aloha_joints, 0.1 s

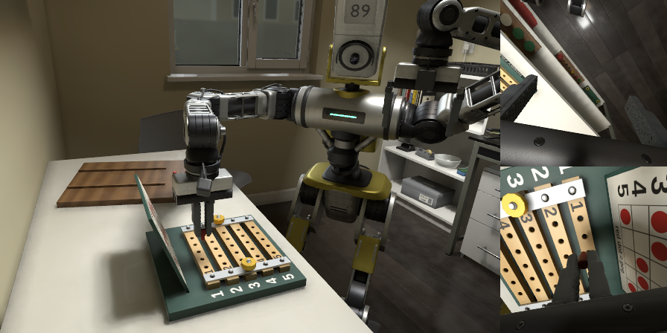R joints 93 23 -89 60 -89 94 -12, 572 -162 103, -1 -1 -100, 75 -66 0, 11. L joints 149 47 -109 111 -45 101 -119, 317 192 321, 0 0 -100, 0 100 0, 110. Torso joints 286. Base. Camera 1116 202 486, -84 -41 -35, -45 89 4
[2.597, 0.828, -1.909, 1.929, -0.792, 1.764, -2.081, 1.00, 1.620, 0.397, -1.548, 1.043, -1.552, 1.639, -0.207, 0.10, 0.286, 0.000, 0.000, 0.000]

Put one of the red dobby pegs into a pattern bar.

[2.597, 0.828, -1.909, 1.928, -0.791, 1.764, -2.082, 1.00, 1.619, 0.363, -1.547, 0.990, -1.558, 1.628, -0.235, 0.00, 0.286, 0.000, 0.000, 0.000]
